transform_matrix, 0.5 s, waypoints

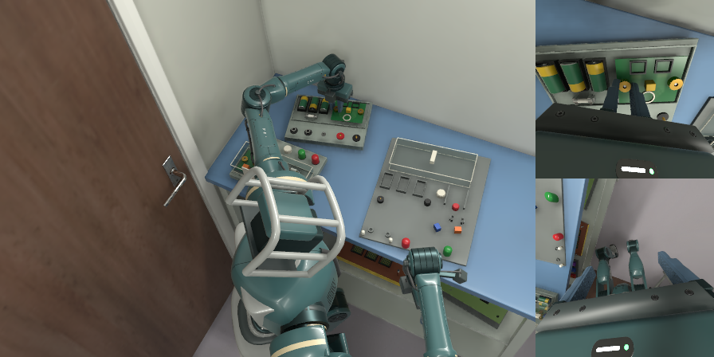R 334 -113 1103, 0 0 -100, 0 -100 0, 110. L 298 675 908, 0 1 -100, 77 -64 0, 19. Base. Camera 93 -585 2477, -4 55 -84, 98 -15 -15
right matrix: 1.000 -0.002 0.000 0.334 -0.002 -1.000 0.002 -0.113 0.000 -0.002 -1.000 1.103; gripper: 0.110
left matrix: 0.637 0.771 0.002 0.298 0.771 -0.637 0.008 0.675 0.008 -0.003 -1.000 0.908; gripper: 0.019
base: 0.000 0.000 0.000

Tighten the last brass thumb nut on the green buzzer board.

left matrix: 0.699 0.715 0.003 0.299 0.715 -0.699 0.008 0.675 0.007 -0.003 -1.000 0.909; gripper: 0.034
